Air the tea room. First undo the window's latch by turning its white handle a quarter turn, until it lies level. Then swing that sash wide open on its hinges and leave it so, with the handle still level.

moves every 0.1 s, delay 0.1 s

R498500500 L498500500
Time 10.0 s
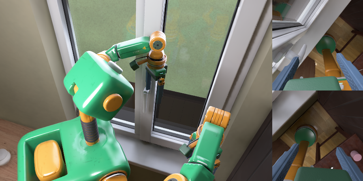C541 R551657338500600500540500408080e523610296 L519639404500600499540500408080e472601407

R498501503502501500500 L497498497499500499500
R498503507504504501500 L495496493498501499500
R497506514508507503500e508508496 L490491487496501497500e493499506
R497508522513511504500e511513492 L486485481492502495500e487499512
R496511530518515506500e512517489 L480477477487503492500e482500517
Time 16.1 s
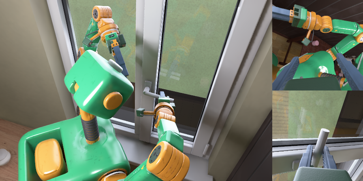C541 R529646414508538592499592462020e517603310 L493605389534565432507426433080e451612433

R499482499
R498479498
R497480491504498496500
R496483482505496496500
R495484468505494495500
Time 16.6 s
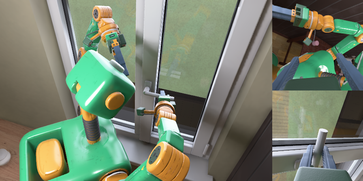C541 R529645413507538592500592462018e516603309 L493606390534565432507426433080e450613434

R496485455505493494500
R500481443505494493500
R504482440506495493500
R510483443507497493500 L495499491
R514485448508499493500e502553462 L494500495501500500500
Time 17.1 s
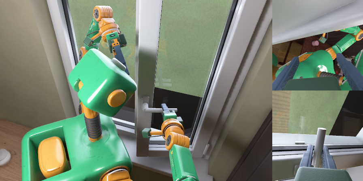C541 R529645391497536593509593464018e522618281 L493606389534565432507426433080e450612433

R519486453508502492500 L493500499
R523488456507504491500
R529489458508506490500
R534489459509508490500
R541495462510511490500
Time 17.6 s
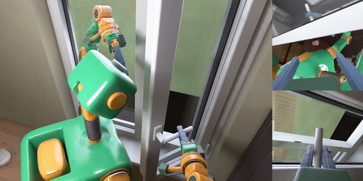C541 R542644365500530595517594471017e517645264 L492605389534565432507426433080e450613434

R546489463511513490500
R547489469511514490500
R543489476511514492500
R532489485509512494500
R520495493506510495500
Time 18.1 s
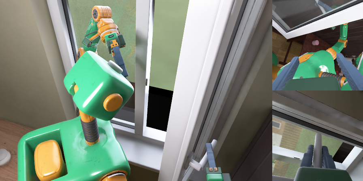C541 R563644348519514597526595481017e513654261 L493605388534565432507426433080e450613434

R507490498504507497500
hold
R498491502
R498491502502503499500
hold
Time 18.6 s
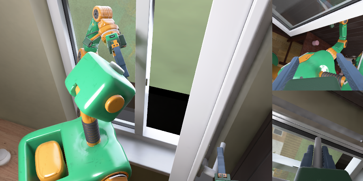C541 R569644345527509596528594483017e512654261 L493605388534565432508426433080e450613434

hold
R500496501502503499540
R502496499502504499540
R506498494501506500540
R513501485500509500538
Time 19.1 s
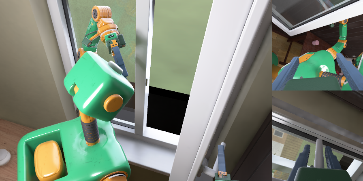C541 R570642345529508595529594484042e512654261 L492605388534565432507426433080e450613434

R525502469500514500500e492513498
R531502458500517501500e491514498
R524500462500515500500
R513500473500511500500
R505499487500506500500
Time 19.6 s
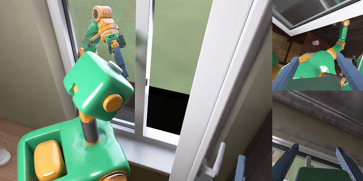C541 R582643329551507586524595478080e508660260 L493606388534565432508426433080e451613434

hold
hold
R499500501
hold
hold
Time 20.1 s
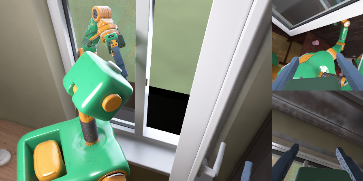C541 R584643326555507583523595477080e507660260 L492606388534565432507426433080e451613434

hold
hold
hold
hold
hold
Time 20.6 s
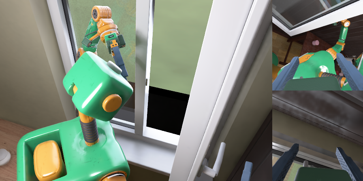C541 R583643326555507583523595477080e507660260 L492605388534565432507426433080e451613434

hold
hold
hold
hold
hold
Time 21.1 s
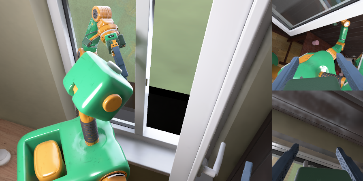C541 R584643326555507583523595477080e507660260 L492605388534565432507426433080e451613434

done
